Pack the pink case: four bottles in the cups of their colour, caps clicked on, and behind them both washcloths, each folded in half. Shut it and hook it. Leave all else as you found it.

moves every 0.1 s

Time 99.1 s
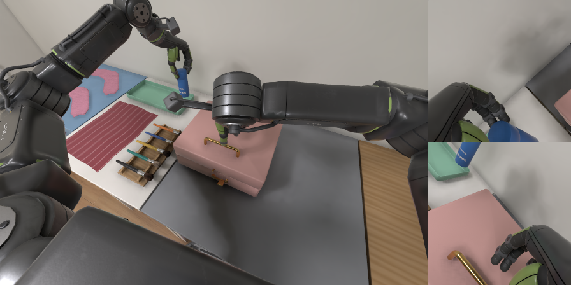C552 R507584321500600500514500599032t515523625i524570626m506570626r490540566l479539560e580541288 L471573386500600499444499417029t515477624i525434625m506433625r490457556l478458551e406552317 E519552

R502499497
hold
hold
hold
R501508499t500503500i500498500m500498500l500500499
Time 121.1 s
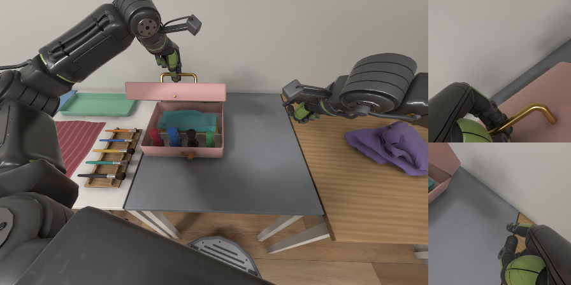C552 R555581326500600500508500600000t528583584i525630611m506530576r491537559l479538554e617537258 L468570368500600501497501400000t516457623i523448625m507450624r490459557l478459551e403550315 E519552

Ri501502498m500501498 L499524465r500499499l500499499
L499526468r500498499
Ri500502498m500501498 L500526472
L500525476
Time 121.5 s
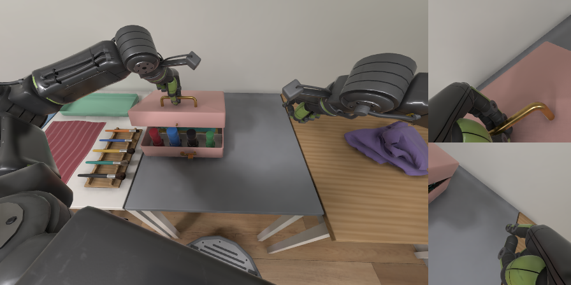C552 R555581326500600500508500600000t528583584i525628612m506531574r491537559l479538554e617537258 L468583356500600501497501400000t516457623i523448625m507450624r490457556l478458551e396554310 E519552

Rm500501498 L500524480
Ri500503498 L500521483
Ri500503498m500501498 L500517487
L500513491
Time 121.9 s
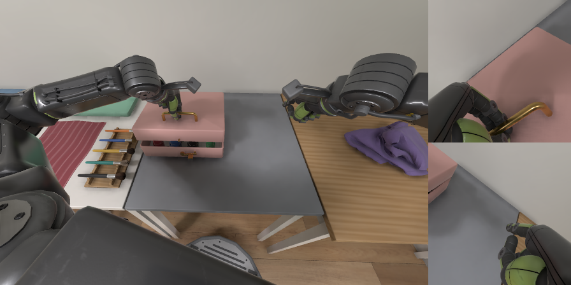C552 R555581326500600500508500600000t528583584i525630611m506533572r491537559l479538554e617537258 L468592349500600501497501400000t516457623i523448625m507450624r490457556l478458551e393557307 E519552

Ri500502498m500501499 L500509493
Ri500502498m500501499 L500506495
Rm500501499 L501504496
Ri500502498m500501499 L501502497
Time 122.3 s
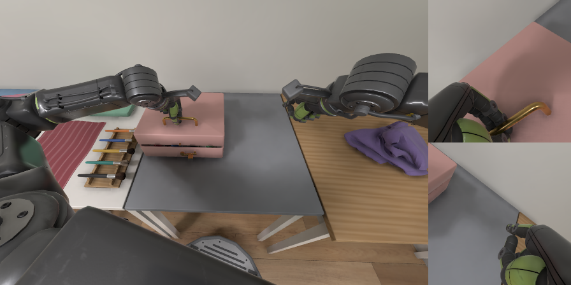C552 R555581326500600500508500600000t528583584i525629612m506534570r491537559l479538554e617537258 L468595348500600501497501400000t516457623i523448625m507450624r490457556l478458551e392558306 E519552

Rm500501499 L500501498
Rm500501499 L500501498
Ri501502498m500501499 L500501498
Rm500501499 L500500498
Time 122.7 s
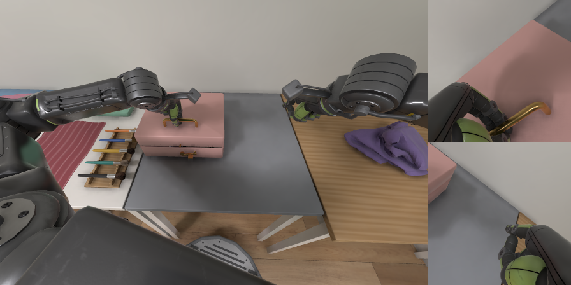C552 R555581326500600500508500600000t528583584i525627613m506535569r491537559l479538554e617537258 L468596347500600500497500400000t516457623i523448625m507450624r490457556l478458551e392559305 E519552

Rm500501499 L500500498
Ri500503498m500501499 L501501498
Rm500501499 L501501497
Rm500501499 L500501497
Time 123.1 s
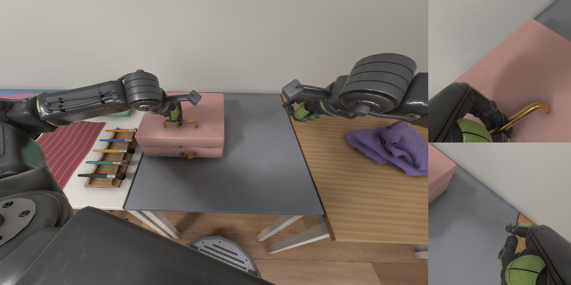C552 R555581326500600500508500600000t528583584i525629612m506536568r491537559l479538554e617537258 L468597347500600501497501400000t516457623i523448625m507450624r490457556l478458551e392559305 E519552

Ri500502498m500501499 L500501498
Ri500502498m500501499 L500500498
Rm500501499 L500501498
Ri500502498m500501499 L501502497
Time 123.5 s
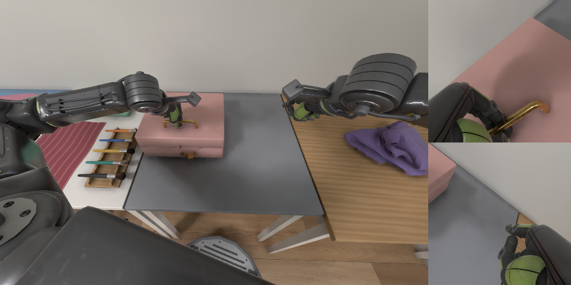C552 R555581326500600500508500600000t528583584i525628612m506537567r491537559l479538554e617537258 L468598347500600501497501400000t516456623i523448625m507450624r490457556l478458551e392559305 E519552

Rm500501499
Rm500501499 L500500498
Ri500503498m500501499
Rm500501499
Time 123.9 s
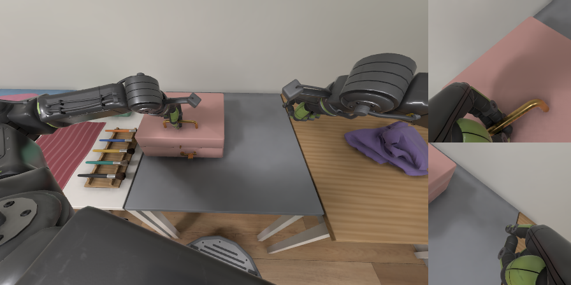C552 R555581326500600500508500600000t528583584i525628612m506539565r491537559l479538554e617537258 L468599346500600500497500400000t516456623i523448625m507450624r490457556l478458551e391559305 E519552

Rm500501499
Ri500502498m500501499
Ri500502498m500501499
Lt500497499i500502499m499501499r500499498l500499499
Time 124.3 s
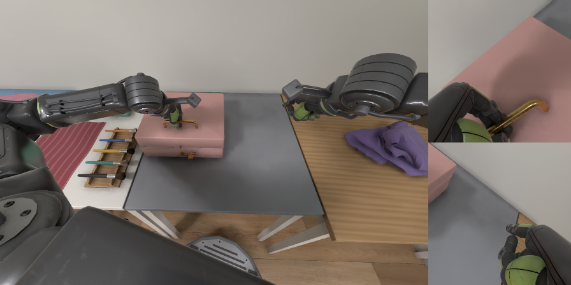C552 R555581326500600500508500600000t528583584i525628612m505540564r491537559l479538554e617537258 L468599346500600500497500400000t516456623i523448625m507450624r490457556l478458551e391559305 E519552

Ri501502498 Lt499500500i500501500m499500500r500500501l500500501
Lr500501502l501501502
Lt500499500r500502504l501502503
Ri500503498 Lr500501503l501501503
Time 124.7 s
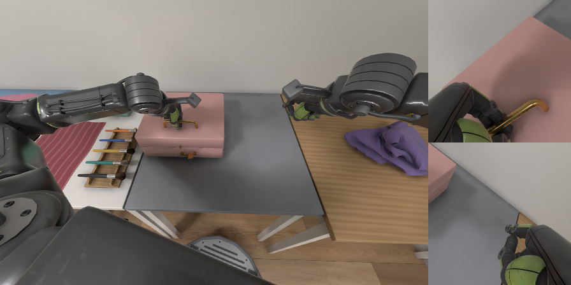C552 R555581326500600500508500600000t528583584i525627613m505540564r491537559l479538554e617537258 L468599346500600500497500400000t515457624i524447626m506449624r490458558l479459553e391559305 E519552

hold
Lr500500501
Ri500502498 Lr500500501
Ri500502498
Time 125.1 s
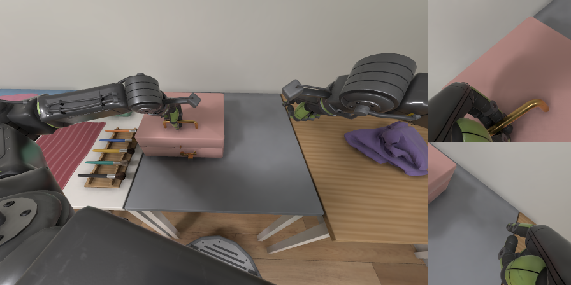C552 R555581326500600500508500600000t528583584i525630611m505540564r491537559l479538554e617537258 L468599346500600500497500400000t516457624i524447626m506449624r490458560l479459554e391559305 E519552

Ll500501501
Ri500502498
R494500496500499500500
R481503491500498500500
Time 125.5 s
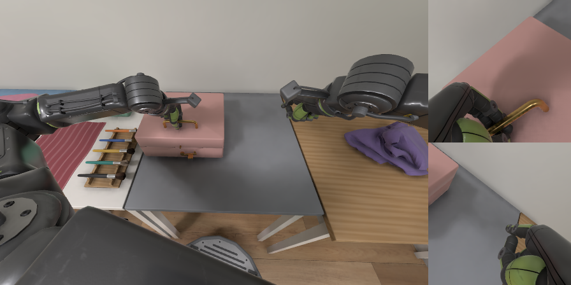C552 R554581325500600500507500600000t528583584i525628612m505540564r491537559l479538554e617537259 L467599346500600500497500400000t516457624i524447626m506449624r490458560l478460555e391559305 E519552

R466509486500495500500i500503498
R454517483500492500500i500503498
R448523480500491500500
R446526479500490500500i501502498
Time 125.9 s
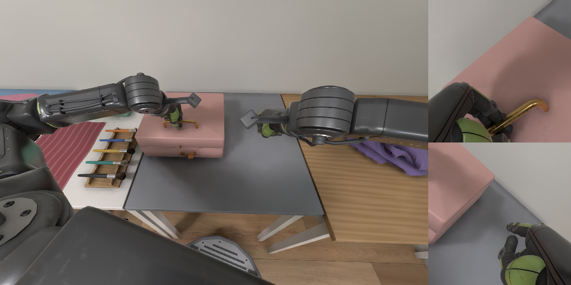C552 R532590318501600500495500600000t528583584i525630611m505540564r491537559l479538554e609539269 L468599346500600500497500400000t516457624i524447626m506449624r490458560l478460555e392559305 E519552

R447529479500488501500i501502498
R449531480500488501500
R451534481500488500500i500502498
R452537481500488500500
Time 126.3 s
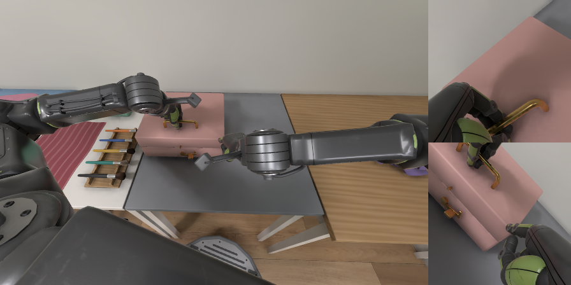C552 R509605309501600500477500597000t528583584i525628612m505540564r491537559l479538554e594546282 L468599346500600500497500400000t516457624i524447626m506449624r490458560l478460555e392559305 E519552

R456540483500489501500
R461542485500490501500i500503498
R470539487500492500500
R481532491500495500500
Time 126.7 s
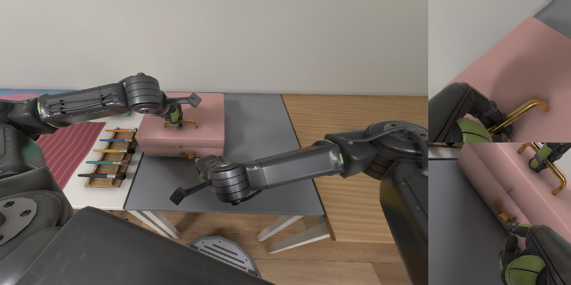C552 R494623304501600500463501593000t528583584i525630611m505540564r491537559l479538554e579558289 L468599346500600500497500400000t516457624i524447626m506449624r490458560l478460555e392559305 E519552

R490520495i500502498
R497508498501499501500i500502498
hold
Ri500502498
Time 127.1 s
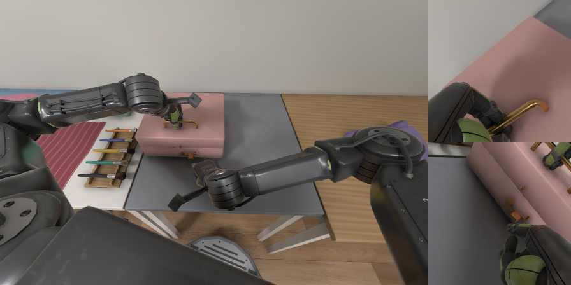C552 R492627303500600500462500593000t528583584i525629611m505540564r491537559l479538554e577562289 L468599346500600500497500400000t516457624i524447626m506449624r490458560l478460555e392559305 E519552

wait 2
Ri500502498
L501501499
L501504499
Ri501503498 L501505498
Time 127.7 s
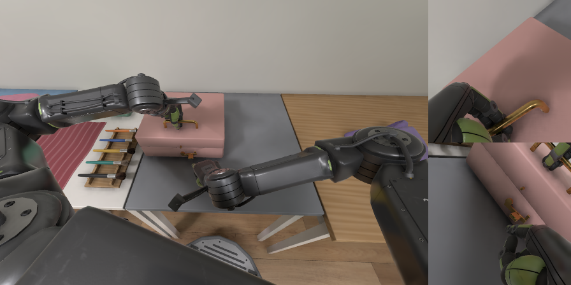C552 R492626303500600500462500593000t528583584i525627613m505540564r491537559l479538554e577562289 L468599347500600501497501400000t515458624i523448625m506449624r490458560l478460555e392560305 E519552

Lt500496498i500502499m500502499
L500506498t501491496i499504498m500505498l501499499
Ri500502498 Lt501488495i499506497m500506497r500500498l501499498
Ri500502498 L500505497
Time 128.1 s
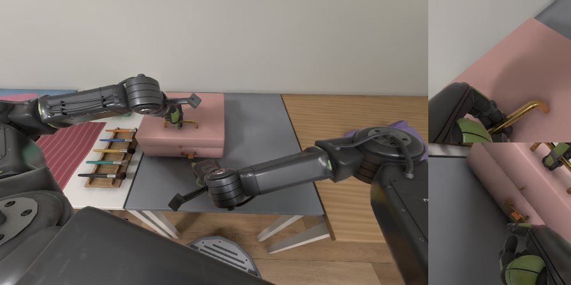C552 R492626303500600500462500593000t528583584i525629611m505540564r491537559l479538554e577562289 L468599347501600502497502400000t516456623i524449624m506450624r490458559l479459554e392560305 E519552

Li499505498r500499497l500499498
R500500500i500502498
R498507505 L501505497r499499498l500499498
R496514510
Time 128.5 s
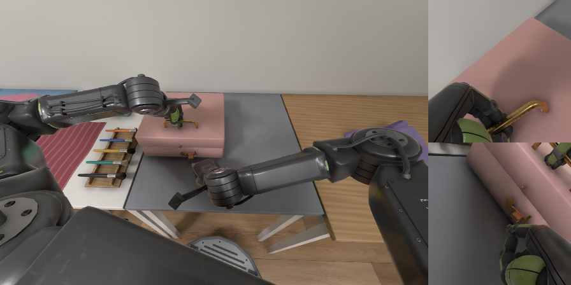C552 R491629305500600500462500593000t528583584i525627613m505540564r491537559l479538554e576563289 L468599347501600502497502400000t516456623i524449624m506450624r490457557l478458551e392560305 E519552

R495511514i500503498
R495503515i500503498
R497493510
R500486504i500502498
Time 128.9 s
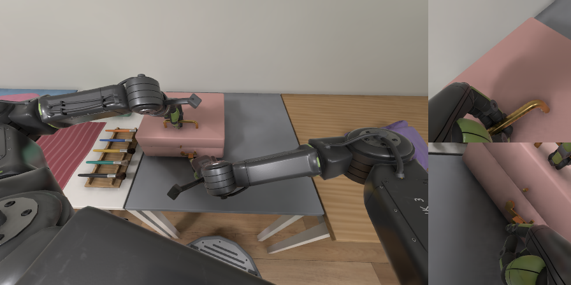C552 R489629310500600500462500592000t528583584i525627613m505540564r491537559l479538554e574564290 L468599347501600502497502400000t516456623i524449624m506450624r490457556l478458551e392560305 E519552

R500483503i500502498 L501504497
R499482503i500502498 Lr500499499
R496483502i500503498
R494484502i499503498
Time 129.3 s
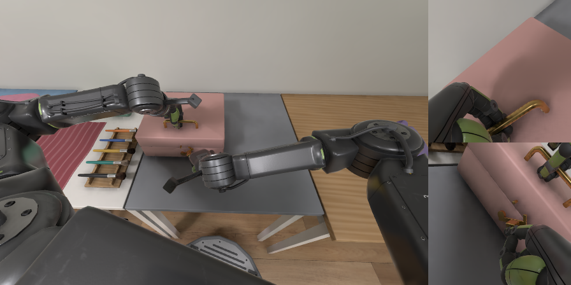C552 R488624311500600500462500593000t528583584i524623616m505540564r491537559l479538554e574560291 L468599347501600502497502400000t516456623i524449624m506450624r490457556l478458551e392560305 E519552

R492487502i499503498e492498502
R490490502i500502498e490503502
R490494500i502502499e491508501
R490496499i504502499e491512500
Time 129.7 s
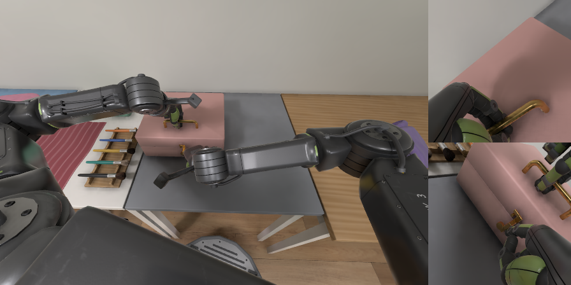C552 R484620312500600500463500593000t528583584i522622616m505540564r491537559l479538554e571560291 L468599347500600502497502400000t516456623i524449624m506450624r490457556l478458551e392560305 E519552

R491498499e491511500
R490499499e491511500
Ri504502499 L500505497
Ri504502499
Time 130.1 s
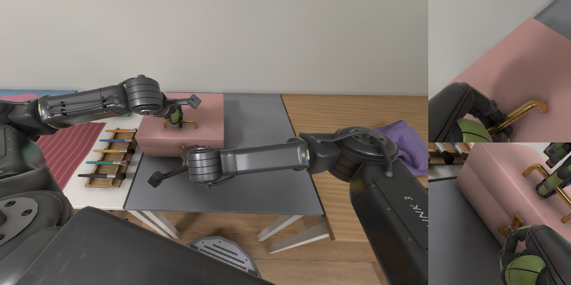C552 R482619313500600501464500593000t528583584i518619618m505540564r491537559l479538554e568564291 L468599347500600502497502400000t516456623i524449624m506450624r490457556l478458551e391560305 E519552

hold
Ri504502499
hold
hold
R506500493t494466532i506461507m499506537r499503507l500501503e508507497 L500501498t501494498i499501500m500501499r500501501l500500501
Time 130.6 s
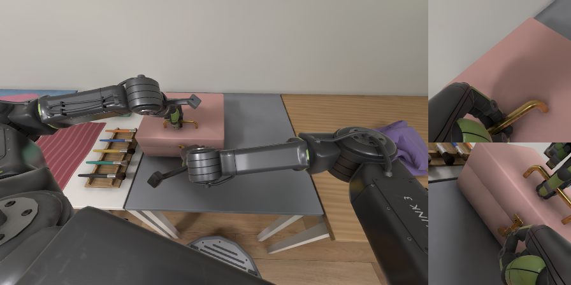C552 R482619313500600501464499593000t528583584i516618618m505540564r491537559l479538554e568564291 L468599347501600502497502400000t516456623i524449624m506450624r490457556l478458551e391560305 E519552

R516498488t490433540i508455506m501539560e517506495 L500497498t500510501i502488502m500487502r500502503l501501503
R524488486t489434534l500500503e524496495 L500496498t499528502i500473502m500472502r500501505l501502507
R528477485t491453512i501494499m502540526e526486495 L501493498t499534502i501475501m500472502r500502505l501502505
R529470485t495478502i500507501m499518506r500500501l500500501e526481494 L502485499i500477499m500477499l500501503
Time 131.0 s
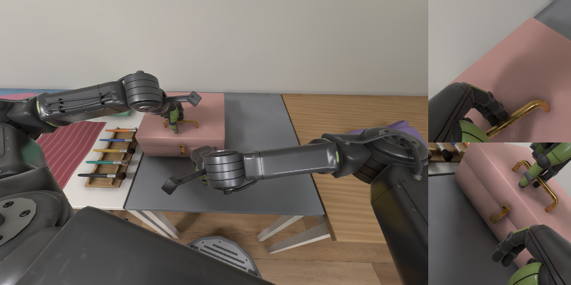C552 R492612306499600501462499593048t517515624i524577625m506580624r490540566l479538558e578563289 L468597346500600500497500400044t515483625i525424626m506424626r490459561l479460557e392559305 E519552

R527468486i500509501e524481493 L500476499i499488499m500489499r500500502l500500502
R522472488t499496500m500503501l500501501e518483494 L493470500r500500502l500500502
R516480490e513488495 L485467500i499498500m500498500r500500502
R508489494 L476468500r500500502l500500501
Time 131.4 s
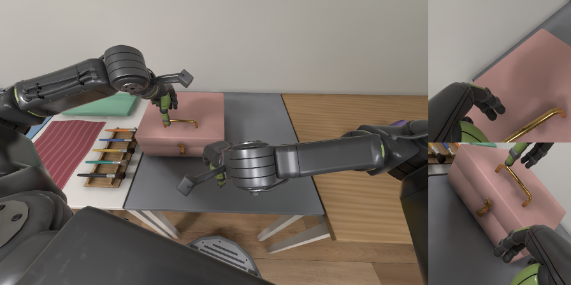C552 R501602302500600501462499593060t515509625i524584625m506584626r490540566l478539559e587556286 L463584347500600501497501400060t515491625i524415625m507416625r490459564l478461558e390555304 E519552

R502495498 L472471500r500500502l500500501
L475478499
L482483500
L491490500r500501501
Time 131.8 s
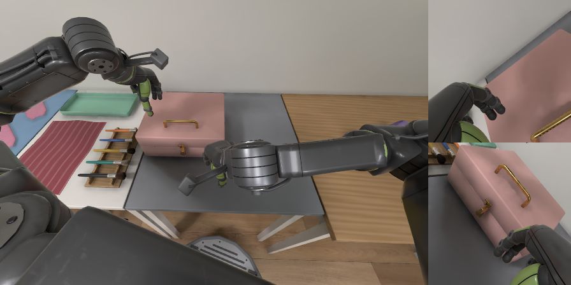C552 R501602302500600500462500593060t515509624i524584625m506585626r490540566l478539559e588555286 L453576347500600500497500400060t515491625i524415625m507416625r490459565l478461559e384551296 E519552

hold
hold
hold
hold
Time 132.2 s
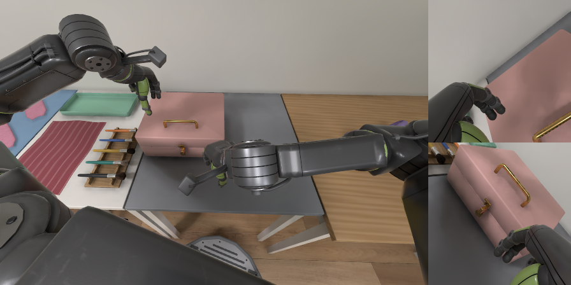C552 R501602302500600500462500593060t515509624i524584625m506585626r490540566l478539559e588555286 L453575347500600500497500400060t515491625i524415625m507416625r490460566l478460559e384551296 E519552

hold
hold
hold
hold
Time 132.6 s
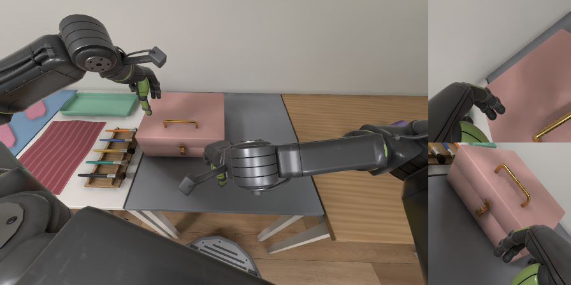C552 R501602302500600500462500593060t515509624i524584625m506585626r490540566l478539559e588555286 L453575347500600500497500400060t515491625i524415625m507416625r490460566l478460559e384551296 E519552

done
